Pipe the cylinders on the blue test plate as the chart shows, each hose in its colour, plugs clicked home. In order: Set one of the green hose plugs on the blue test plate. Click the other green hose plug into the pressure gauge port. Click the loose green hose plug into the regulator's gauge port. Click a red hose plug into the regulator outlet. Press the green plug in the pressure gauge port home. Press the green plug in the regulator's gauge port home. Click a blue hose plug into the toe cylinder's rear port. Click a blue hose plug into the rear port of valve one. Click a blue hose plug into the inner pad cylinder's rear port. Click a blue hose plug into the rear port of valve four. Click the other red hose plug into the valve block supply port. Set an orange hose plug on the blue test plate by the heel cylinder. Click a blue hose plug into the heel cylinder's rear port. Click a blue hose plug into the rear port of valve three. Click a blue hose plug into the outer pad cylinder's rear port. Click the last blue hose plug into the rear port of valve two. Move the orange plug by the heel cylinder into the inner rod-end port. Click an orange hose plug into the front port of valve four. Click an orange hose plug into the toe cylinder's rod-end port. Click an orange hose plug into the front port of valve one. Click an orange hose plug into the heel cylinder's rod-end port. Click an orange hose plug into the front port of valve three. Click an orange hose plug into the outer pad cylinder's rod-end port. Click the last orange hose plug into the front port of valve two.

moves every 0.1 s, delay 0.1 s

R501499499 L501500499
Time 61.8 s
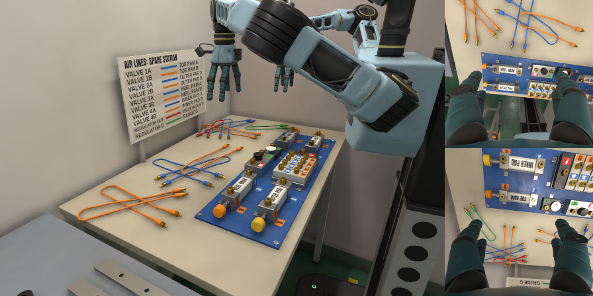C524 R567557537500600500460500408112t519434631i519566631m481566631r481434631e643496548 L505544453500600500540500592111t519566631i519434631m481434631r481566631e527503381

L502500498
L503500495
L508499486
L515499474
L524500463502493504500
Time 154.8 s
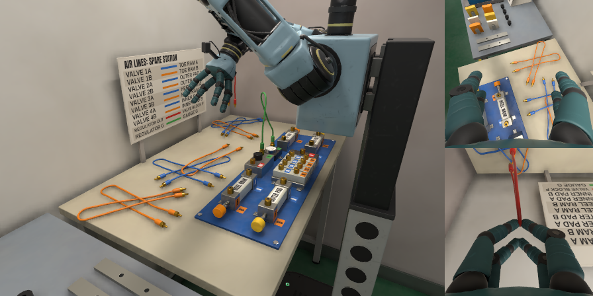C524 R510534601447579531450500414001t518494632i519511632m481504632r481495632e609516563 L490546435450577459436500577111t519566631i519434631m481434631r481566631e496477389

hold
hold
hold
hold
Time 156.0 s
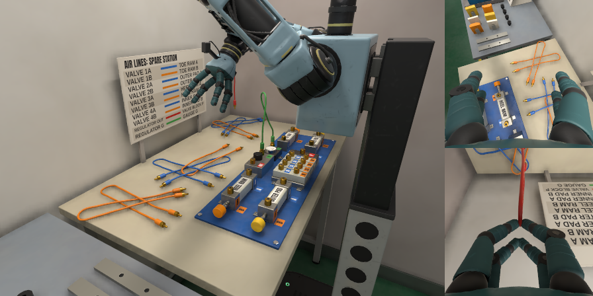C524 R510534601447579531450500414001t518494632i519511632m481504632r481495632e609516563 L491546435450577459436500577111t519566631i519434631m481434631r481566631e496477389

hold
hold
hold
hold
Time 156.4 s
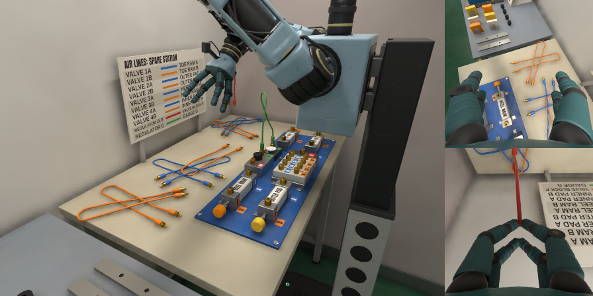C524 R510534601447579531450500414001t518494632i519511632m481504632r481495632e609516563 L491546435450577459436500577111t519566631i519434631m481434631r481566631e496477389

hold
hold
hold
hold
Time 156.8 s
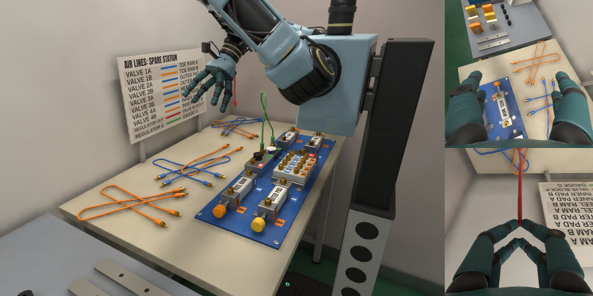C524 R510534601447579531450500414001t518494632i519511632m481504632r481495632e609516563 L491546435450577459436500577111t519566631i519434631m481434631r481566631e496477389

hold
hold
hold
hold
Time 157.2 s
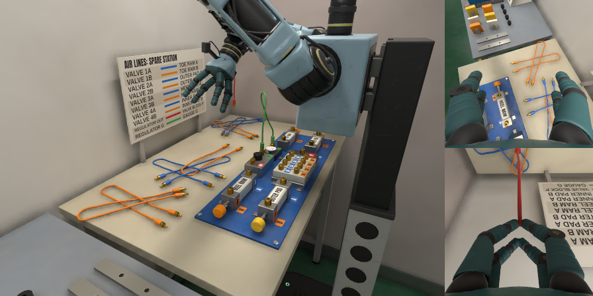C524 R510534601447579531450500414001t518494632i519511632m481504632r481495632e609516563 L491546435450577459436500577111t519566631i519434631m481434631r481566631e496477389

hold
hold
hold
hold
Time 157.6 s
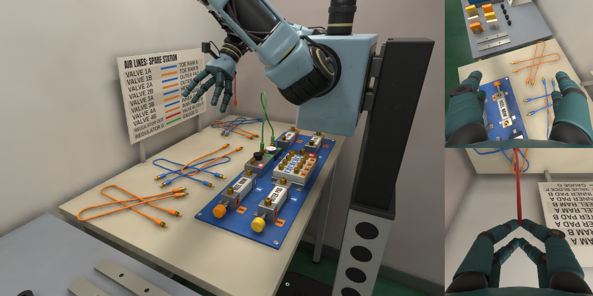C524 R510534601447579531450500414001t518494632i519511632m481504632r481495632e609516563 L491546435450577459436500577111t519566631i519434631m481434631r481566631e496477389

hold
hold
hold
hold
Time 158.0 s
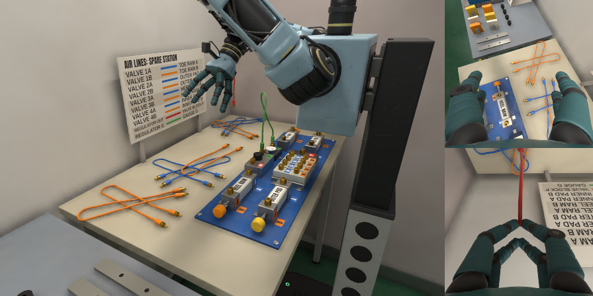C524 R510534601447579531450500414001t518494632i519511632m481504632r481495632e609516563 L491546435450577459436500577111t519566631i519434631m481434631r481566631e496477389

hold
R498501494
R495503488
R489508477
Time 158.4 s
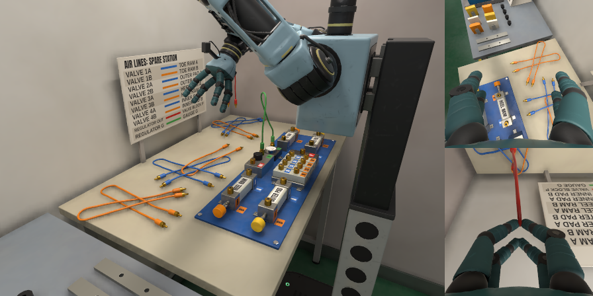C524 R510534601447579531450500414001t518494632i519511632m481504632r481495632e609516563 L491546435450577459436500577111t519566631i519434631m481434631r481566631e496477389

R483513466
R478519456
R475523449
R473526446
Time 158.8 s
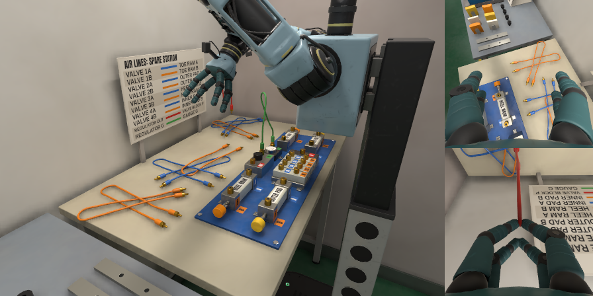C524 R504539590447579531449500414001t518494632i519511632m481504632r481495632e607517563 L491546435450577459436500577111t519566631i519434631m481434631r481566631e496477389

R472528445e476500499
R473531446
R474533448
R475535449
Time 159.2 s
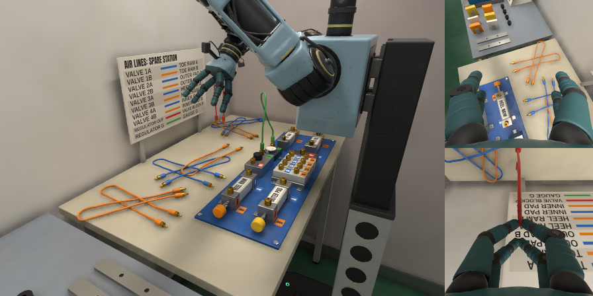C524 R495549573447579532449500414001t518494632i519511632m481504632r481495632e601518563 L490546435450577459436500577111t519566631i519434631m481434631r481566631e497477389

R475537450
R475539451
R475540452
R476541453
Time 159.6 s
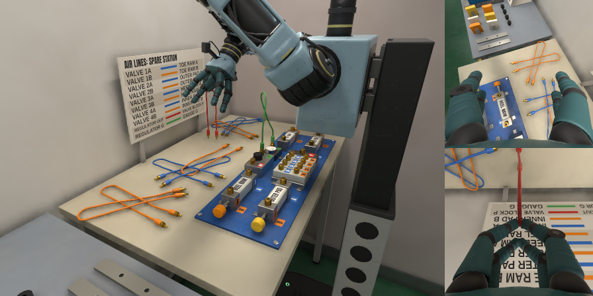C524 R486562557447579531449500414001t518494632i519511632m481504632r481495632e590520562 L490546435450577459436500577111t519566631i519434631m481434631r481566631e497477389

R477544454
R477545456e463516485
R477546457e462516482
R478546457
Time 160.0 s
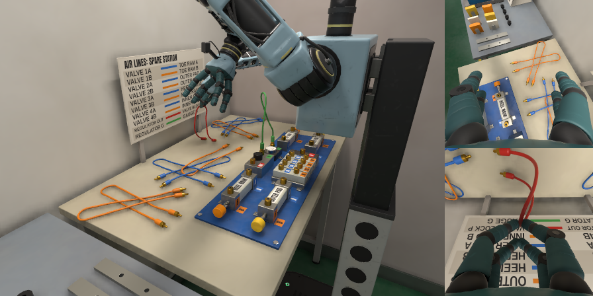C524 R478576542447579531449500414001t518494632i519511632m481504632r481495632e578525558 L490546435450577459436500577111t519566631i519434631m481434631r481566631e497477389

R478546457
R478546458
R478547458
R478547458
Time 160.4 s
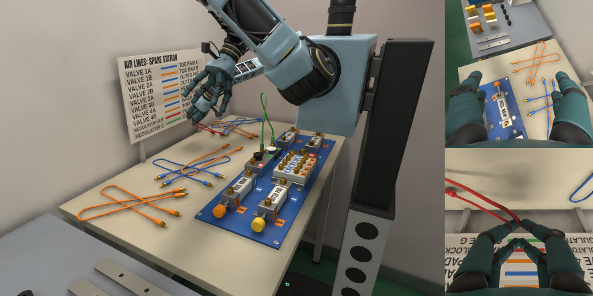C524 R470592529447579531449500414000t518494631i519510632m481504632r481495632e566532550 L490546435450577459436500577111t519566631i519434631m481434631r481566631e497477389

R478546458
R480545460
R482542464
R486534471
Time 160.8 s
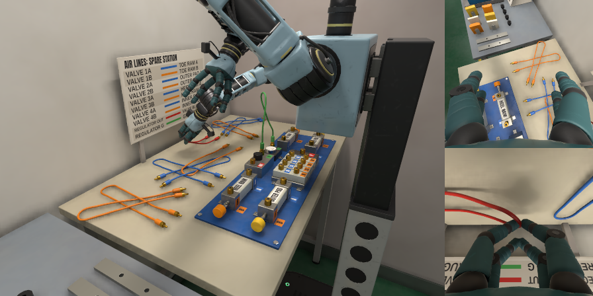C524 R462608515447579531449500414000t518495631i519509631m481504632r481495632e555541538 L490546435450577459436500577111t519566631i519434631m481434631r481566631e497477389

R489525479i500456460
R494516487
R497509493
hold
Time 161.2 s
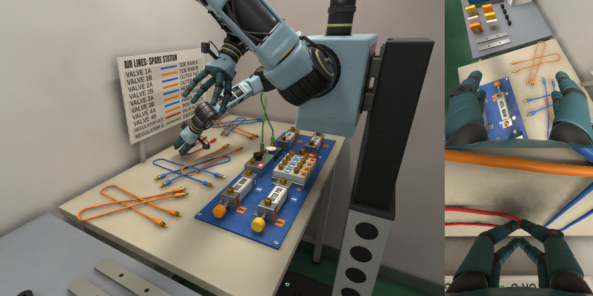C524 R459616508447579531449500414000t518496630i519507631m481504632r481495632e550547529 L490546434450577459436500577111t519566631i519434631m481434631r481566631e497477389

hold
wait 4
R502499502
hold
hold
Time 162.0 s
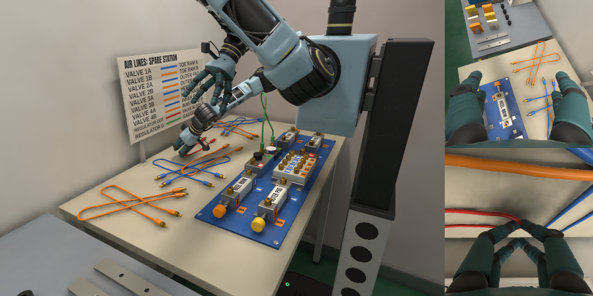C524 R458617508447579531450500414000t518496630i519507631m481504632r481495632e550548528 L490546434450577459436500577111t519566631i519434631m481434631r481566631e497477389

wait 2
Rt500529479i500458464m500457460r500543460
R501500500t500514490i500474482m500474480r500526480
Rt500493499i500501497m500503496r500497496
Rt500484501i500513500m500516499r500484499
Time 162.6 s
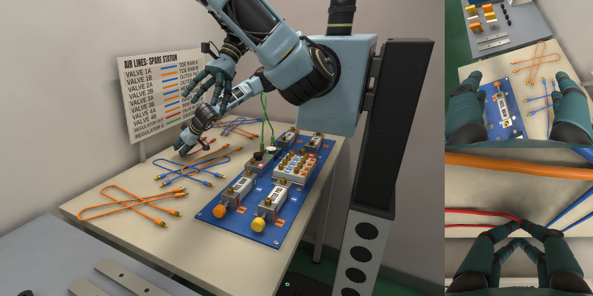C524 R458617508447579531450500414000t518495630i519508631m481505632r481495632e550548528 L490546434450577459436500577111t519566631i519434631m481434631r481566631e497477389

Rt500483501i500516501m500516500r500484500
Rt500486501i500514501
Rt500495500i500506500
Rt501500500i500501500
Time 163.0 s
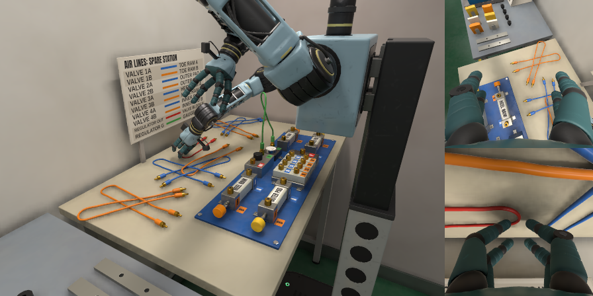C524 R458617508447579531450500414026t518478631i519520631m481519631r481481631e550548528 L490546434450577459436500577111t519566631i519434631m481434631r481566631e497477389

Rt500502500
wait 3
R502498500
R502497500
R503492499e501501502
